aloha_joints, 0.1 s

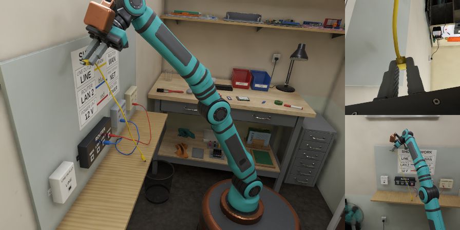R joints -29 26 21 26 88 -46, 733 482 527, 33 69 -64, -94 20 -27, 13. Camera 412 1151 713, 9 -89 -44, -99 -13 7
[-0.503, 0.459, 0.370, 0.461, 1.544, -0.803, 0.12]

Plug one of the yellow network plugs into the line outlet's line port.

[-0.477, 0.430, 0.502, 0.533, 1.522, -0.778, 0.00]
